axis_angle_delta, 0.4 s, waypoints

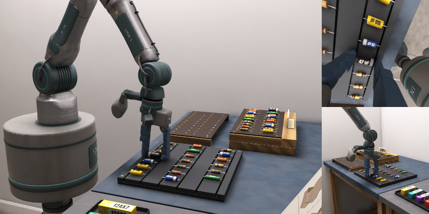R 379 -293 15, -11 5 -99, -91 39 12, 50. Camera 392 -1283 394, 3 97 -23, 100 -3 -1

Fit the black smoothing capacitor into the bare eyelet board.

position: 0.1 0.0 1.5; rotation: 0.10 1.00 0.01 0.5; gripper: 4.3
